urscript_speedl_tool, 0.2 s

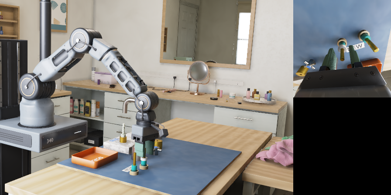R 11 396 1254, 0 100 0, -65 0 -76, 38. Base. Camera 470, 1 15 99, 100 -5 0

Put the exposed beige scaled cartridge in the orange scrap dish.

speedl(in_tool([-0.025, -0.013, -0.144, 0.00, 0.00, 0.00]), a=5)
rq_move(186)
set_base([0.000, 0.000, 0.00])
